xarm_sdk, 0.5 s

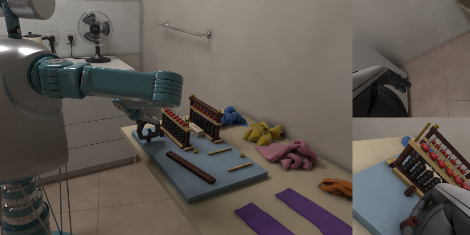R 419 -274 836, 0 0 -100, 91 -41 0, 5, tips 18 32 106, 19 59 107, 7 44 71. L 318 345 825, -14 -1 -99, -99 0 14, 96, tips 15 12 123, 21 -106 124, 4 -106 125. Base. Camera -330 -959 1385, 74 54 -40, 61 -79 4
right.set_servo_cartesian([418.7, -274.5, 836.0, -179.9, -0.2, 65.8])
right.set_gripper_position(43)
right.move_thumb(18.1, 31.7, 105.8)
right.move_index(18.6, 59.4, 107.4)
right.move_middle(6.7, 43.8, 70.6)
left.set_servo_cartesian([317.5, 344.7, 824.6, 172.0, -0.3, -89.9])
left.set_gripper_position(850)
left.move_thumb(15.1, 12.0, 123.1)
left.move_index(21.2, -105.6, 124.2)
left.move_middle(4.1, -106.2, 125.3)
base.move(0.0, 0.0, 0.0)

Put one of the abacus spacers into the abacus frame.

right.set_servo_cartesian([466.1, -261.5, 917.4, -180.0, -0.2, 65.9])
right.set_gripper_position(0)
right.move_thumb(18.1, 36.7, 103.8)
right.move_index(19.6, 53.4, 104.4)
right.move_middle(6.7, 43.8, 66.4)
left.set_servo_cartesian([317.6, 344.8, 824.9, 172.0, -0.3, -89.9])
